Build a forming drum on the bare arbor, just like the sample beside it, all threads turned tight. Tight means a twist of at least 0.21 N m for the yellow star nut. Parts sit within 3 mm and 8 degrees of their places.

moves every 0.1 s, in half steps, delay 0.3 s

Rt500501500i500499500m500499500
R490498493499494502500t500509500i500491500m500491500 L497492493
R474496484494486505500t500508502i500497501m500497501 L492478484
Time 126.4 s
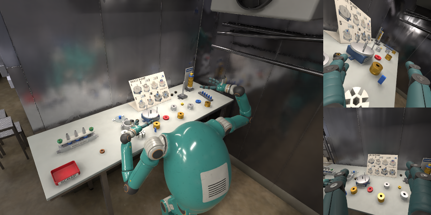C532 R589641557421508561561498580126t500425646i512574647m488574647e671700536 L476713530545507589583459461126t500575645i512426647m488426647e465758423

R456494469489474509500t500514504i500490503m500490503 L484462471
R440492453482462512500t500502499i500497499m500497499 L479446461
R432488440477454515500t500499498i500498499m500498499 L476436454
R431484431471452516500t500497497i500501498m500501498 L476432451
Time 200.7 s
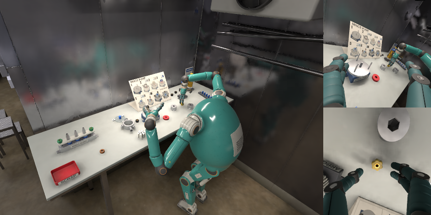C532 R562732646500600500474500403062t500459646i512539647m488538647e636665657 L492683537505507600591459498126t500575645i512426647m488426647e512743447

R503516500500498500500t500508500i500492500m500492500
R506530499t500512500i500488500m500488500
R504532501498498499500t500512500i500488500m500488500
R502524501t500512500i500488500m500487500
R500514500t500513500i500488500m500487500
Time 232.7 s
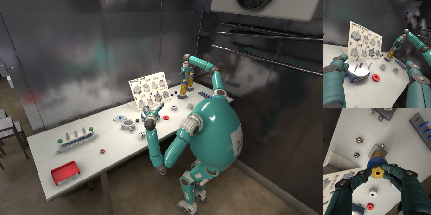C532 R566692687500600500597500478019t500481645i512516646m488518646e631653655 L492683537505507600591459498126t500575645i512426647m488426647e512743447

R500498500500486500500t500498500i500502500m500502500
R500498500500474500500t500497500i500503500m500503500e500492497
R498500499500442500500t500497500i500504500m500504500
R498500499503408500500t500492499i500509500m500508500
R500500500503392500500t500492499
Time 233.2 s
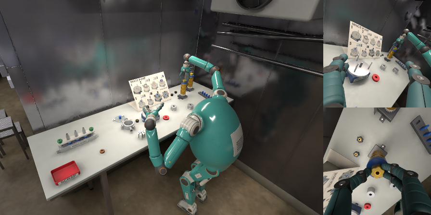C532 R566692688500600499599500485024t500478646i512518646m488520647e631653655 L492683537505507600591459498126t500575645i512426647m488426647e512743447

R500500500500390500500t500495500
R500500500500390500500i500503501
R500500500500390500500e501496498
R501500498501388498500i500501500
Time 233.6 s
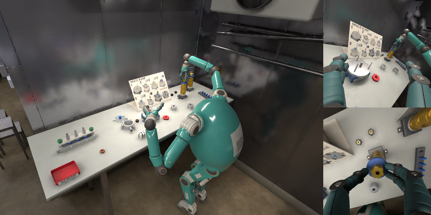C532 R566692687501600500587499550039t500471645i512526646m488527647e631653655 L492683537505507600591459498126t500575645i512426647m488426647e512743447

R500498500502388501500i500501500
R500500500502388501500
R500500500501390498500
R500500500501390498500
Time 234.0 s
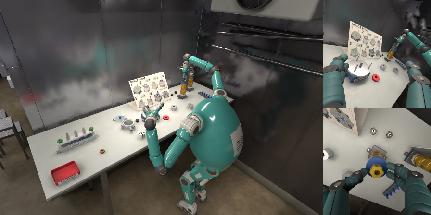C532 R566692687500600500511500599041t500470645i512528647m488528647e631654655 L492683537505507600591459498126t500575645i512426647m488426647e512743447

R500500500500388500500e500500500
R500500500500388500500
R500500500502388501500
R500500500503390500500
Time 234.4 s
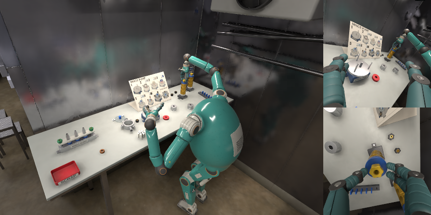C532 R566692687500600500435500576041t500470645i512528647m488528647e631655655 L492683537505507600591459499126t500575645i512426647m488426647e512743447

R502500501501390498500
R500500500501390498500e501498498
R500500500500390500500
R500500500500388500500
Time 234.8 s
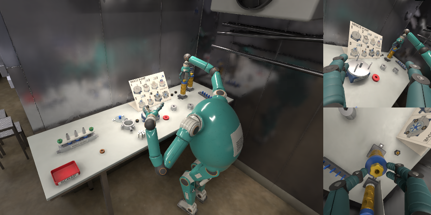C532 R566692687500600500400500503041t500470645i512528647m488528647e631656656 L493683537505507600591459498126t500575645i512426647m488426647e512743447

R500502500501388498500
R500500500503390500500
R500498500502390501500e499502502
R500500500500388500500
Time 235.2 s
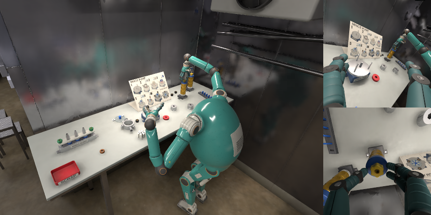C532 R566692687500600500430500428041t500470645i512528647m488528647e631657656 L493683537505507600591459498126t500575645i512426647m488426647e512743447

R500500500501388498500
R500502500501388498500e498498499
R498500499500398500500
R500498500500436500500
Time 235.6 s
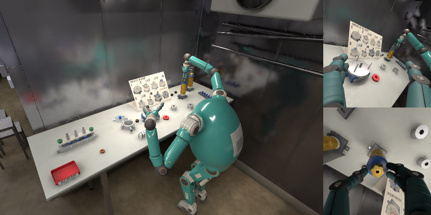C532 R566692687500600499506499400041t500470645i512528647m488528647e631658656 L493683537505507600591459498126t500575645i512426647m488426647e512743447

hold
R500500500502496501500
hold
R500500500500500500500
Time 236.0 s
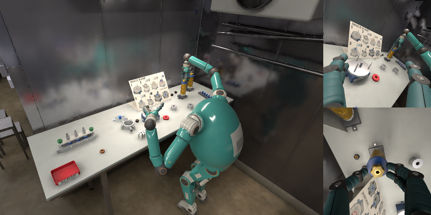C532 R566692687500600499553499415041t500470645i512528647m488528647e630657656 L492683537505507600591459498126t500575645i512426647m488426647e512743447

hold
Rt500504500i500496500m500496500
R500500500500504500500t500512500i500488500m500488500
R500500500500508500500t500512500i500488500m500488500
